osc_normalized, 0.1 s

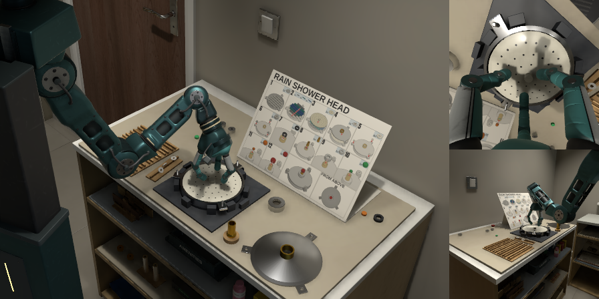R 372 -289 87, 1 -2 -100, 32 95 -1, 50, tips 0 -34 152, 28 16 152, -29 17 152. Base. Camera -820 -784 1171, 74 29 -61, 39 -92 3

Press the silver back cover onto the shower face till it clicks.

[-0.064, -0.113, 0.010, -0.002, -0.007, 0.000, 0.30, 0.000, 0.000, 0.000, 0.000, 0.000, 0.000, 0.000, 0.000, 0.000, 0.000, 0.000, 0.000]
